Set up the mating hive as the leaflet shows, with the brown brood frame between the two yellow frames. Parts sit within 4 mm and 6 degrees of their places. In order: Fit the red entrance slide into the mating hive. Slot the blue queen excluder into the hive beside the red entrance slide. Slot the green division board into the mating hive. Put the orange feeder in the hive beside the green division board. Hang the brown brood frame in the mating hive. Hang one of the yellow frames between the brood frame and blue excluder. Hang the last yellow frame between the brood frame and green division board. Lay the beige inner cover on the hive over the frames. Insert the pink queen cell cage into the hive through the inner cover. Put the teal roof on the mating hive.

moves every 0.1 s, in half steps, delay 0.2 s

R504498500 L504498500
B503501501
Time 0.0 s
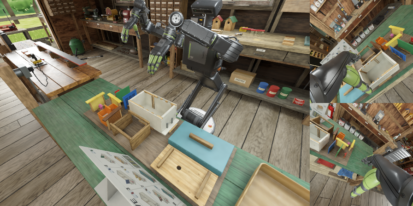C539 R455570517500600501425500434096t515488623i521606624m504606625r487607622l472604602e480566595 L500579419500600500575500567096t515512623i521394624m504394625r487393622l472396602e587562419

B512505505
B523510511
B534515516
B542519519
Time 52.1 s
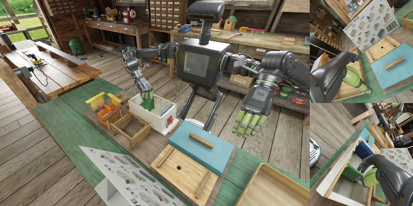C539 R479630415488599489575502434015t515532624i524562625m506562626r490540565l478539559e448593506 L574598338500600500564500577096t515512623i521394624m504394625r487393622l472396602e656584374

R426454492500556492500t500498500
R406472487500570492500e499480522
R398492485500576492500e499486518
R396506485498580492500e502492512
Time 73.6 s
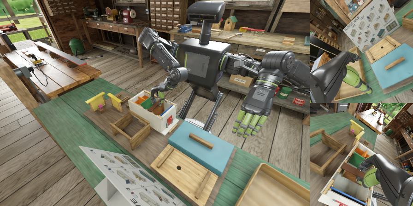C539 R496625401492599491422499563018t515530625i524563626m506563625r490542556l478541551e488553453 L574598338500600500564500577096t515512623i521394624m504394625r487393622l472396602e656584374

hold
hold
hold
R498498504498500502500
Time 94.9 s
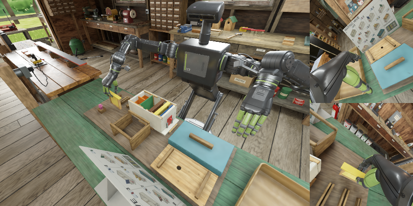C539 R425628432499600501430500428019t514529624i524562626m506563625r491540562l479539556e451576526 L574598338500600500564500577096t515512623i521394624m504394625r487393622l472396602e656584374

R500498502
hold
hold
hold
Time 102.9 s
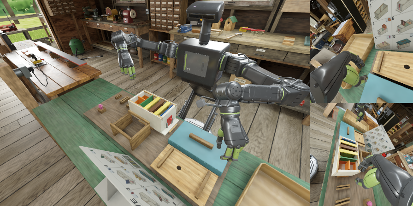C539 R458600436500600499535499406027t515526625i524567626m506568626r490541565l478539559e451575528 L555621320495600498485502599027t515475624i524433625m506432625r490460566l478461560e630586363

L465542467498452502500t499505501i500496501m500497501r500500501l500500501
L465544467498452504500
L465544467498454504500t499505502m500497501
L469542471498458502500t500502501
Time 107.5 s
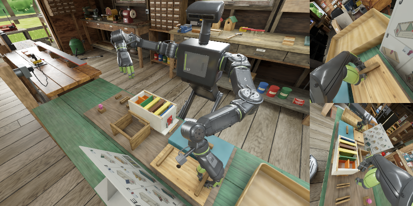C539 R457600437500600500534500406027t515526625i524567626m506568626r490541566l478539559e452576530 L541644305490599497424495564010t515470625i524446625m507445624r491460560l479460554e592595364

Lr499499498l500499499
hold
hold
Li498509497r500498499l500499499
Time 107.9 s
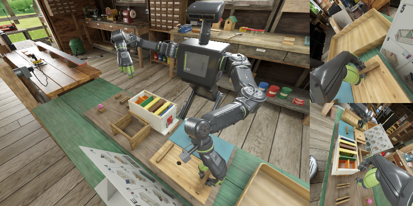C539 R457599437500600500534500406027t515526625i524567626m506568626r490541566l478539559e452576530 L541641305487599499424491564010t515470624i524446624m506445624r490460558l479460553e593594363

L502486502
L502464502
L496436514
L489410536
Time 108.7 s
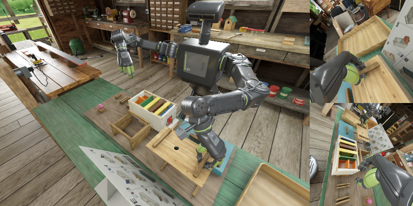C539 R457599437500600500534500406027t515526625i524567626m506568626r490541566l478539559e452576530 L537621315487599499424490564010t515470624i524446625m506445624r490458556l478458551e593586363

L456474623e473434521
L456484623504500500500e465434527
L456490623506500500500e459432535
L456496623e451432545
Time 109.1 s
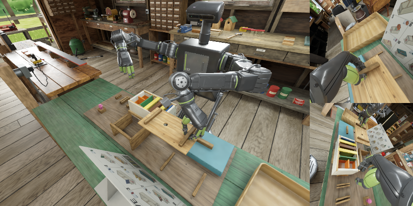C539 R457599437500600500534500406027t515526625i524567626m506568626r490541566l478539559e452575530 L527614340487599500424489564010t515470624i524446625m506445624r490458556l478458551e590571366

L454502625e442432556
L454508623504500502500e440452554
L458514619506500502500e441482544
L461518615
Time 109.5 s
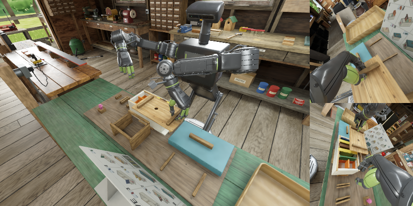C539 R457600437500600500534500406027t515526625i524567626m506568626r490541566l478539559e452575530 L518614363487599502424489564010t515470624i524446625m506445624r490458556l478458551e580556376

L465518597
L476516569504500502500
L489512540
hold
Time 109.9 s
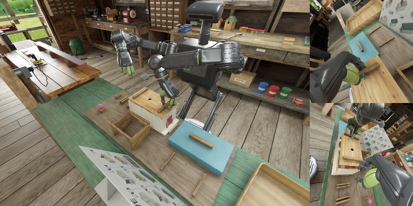C539 R457600437500600500534500406027t515526625i524567626m506568626r490541566l478539559e452575530 L508618389487599504424487563010t515470624i524446625m506445624r490458556l478458551e568554385

L502500502
hold
hold
hold
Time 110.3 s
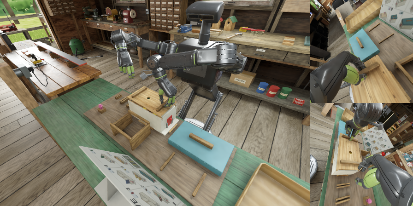C539 R457599437500600500534500406027t515526625i524567626m506568626r490541566l478539559e452575529 L507620392486599505424486563010t515470624i524446625m506445624r490458556l478458551e565555386

L504502502498498498500
L506508504494496498500
L504508504
L502504502
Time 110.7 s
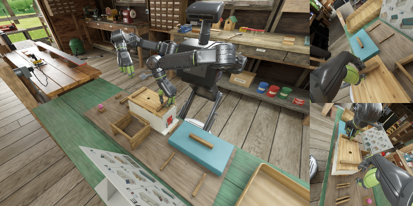C539 R457599437500600500534500406027t515526625i524567626m506568626r490541566l478539559e452575530 L507620393487599504423487563010t515470624i524446625m506445624r490458556l478458551e564556387

L504504500
L504506500
L504506500500500498500
L502504502498500496500
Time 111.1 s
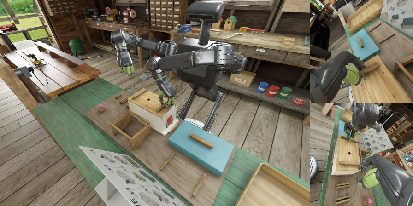C539 R457600437500600500534500406027t515526625i524567626m506568626r490541566l478539559e452575530 L507623393487599502422489562010t515470624i524446625m506445624r490458556l478458551e563556387

hold
hold
hold
hold
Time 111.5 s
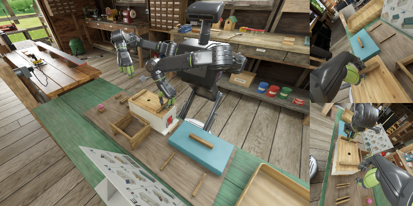C539 R457599437500600500534500406027t515526625i524567626m506568626r490541566l478539559e452575530 L507624393489599501422491562009t515470624i524446625m506445624r490458556l478458551e562557388

Lt503476492i497510496m500508497
L504500498
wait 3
Lt501488496i500505498m499504498
Lt499500500i500501500m500501500
Lt500502500i500498500m500498500
Lt500503500i500495500m500495500
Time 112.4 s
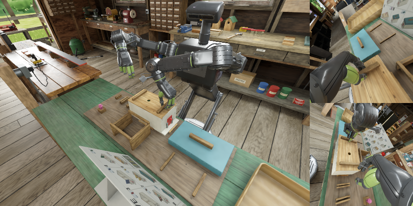C539 R457599437500600500534500406027t515526625i524567626m506568626r490541566l478539559e452575530 L507624393489599501422491562010t515470624i523445625m507445625r490458556l478458551e562557388

Lt501506499i500488500m500488500r500501502l500501501
L504500500t501504500i500487501m500487501r500503503l500501504
Lt500499500i501487501m500488501r500501506l500501503
Li501490501m500492502r500501504l501501505
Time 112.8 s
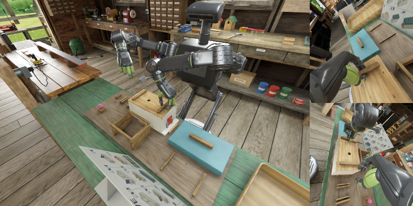C539 R457600437500600500534500406027t515526625i524567626m506568626r490541566l478539559e452575529 L507624393489599501422491562019t515475624i523441624m506440624r490458557l478459551e562557388

R496502498500502500500t500499500i499501500m500501500 L506492498498504500500m500494502
R480512495500506500500 L508474496498512500500i501495501r500500502l501501504
R458526491500512500500i500501500 L512458492498530500500t500499500i501502500m500499501r500500502l500500502
R436540488500518500500 L518450487498552498500i500505500m500504500r500500502
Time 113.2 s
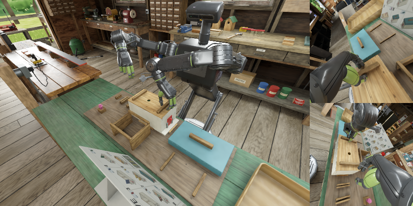C539 R457600437500600500533500406027t515526625i524568626m506568626r490541566l478539559e452575529 L507623393490599501423491563030t515474624i523429625m506430625r490460562l479460557e563557388

R420552486500522500500 L525452483496568496500i500505500m500505499r500500502l500500501
R410556483500526502500 L527458481496574496500r500500502
R407558481500526502500 L527462483496576498500e571472474
R407560481500526502500 L527466483496576498500m500501500
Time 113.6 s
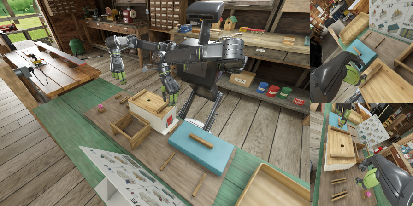C539 R443609434500600500521500402028t515525625i524569626m506568626r490541566l478539559e451578528 L511614390492600502449494586027t515473624i524432625m506431626r490460565l479461559e571550385

R407560481500526502500 L527466483496576496500
R407560481500526502500e493512462 L527466481496578496500
R411560481498524502500 L527466483494576496500
R414558483498524502500 L527468483496574496500
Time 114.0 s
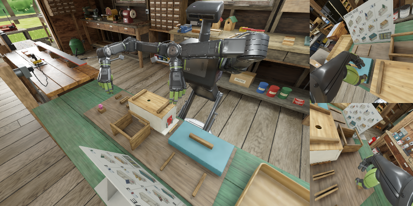C539 R422622431500600501502501400029t515525625i524569626m506568626r490541566l478539559e449581523 L516606386496600503504498600025t515473624i524433626m506433625r490460566l479461560e588547378

R432552488500520502500 L522472487496562498500
R456540491500512502500 L518480491498546498500
R478524493498506502500 L512488494498528498500
R494508498
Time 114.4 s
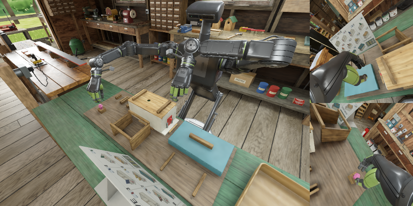C539 R404635427500600501485501401029t515525625i524569626m506569626r490541566l478539559e448585513 L521600383499600500554501584025t515473624i524433626m506433625r490460566l479461560e606550372

R502498500500502502500
hold
hold
R504508500
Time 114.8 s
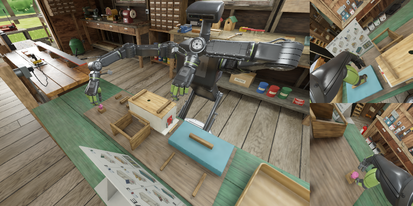C539 R401639427499600500482500402029t515525625i524569626m506568626r490541566l478539559e448587511 L522598382500600499564501576025t515473624i524433626m506433625r490460566l479461560e610552371

R504518500
R504524502
R504522502498500502500
R504512500
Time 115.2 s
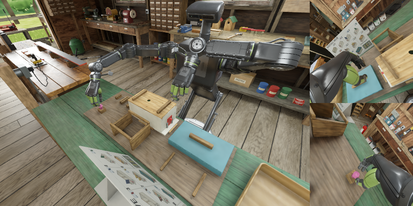C539 R401641427499600501482500402029t515525625i524569626m506568626r490541566l478539559e448588511 L522598382500600499564501577025t515473624i524433626m506433625r490460566l479461560e610552371

hold
R502496500
Rt500506500i500494500m500494500 L504498500
hold
Rt500506500i500494500m500494500
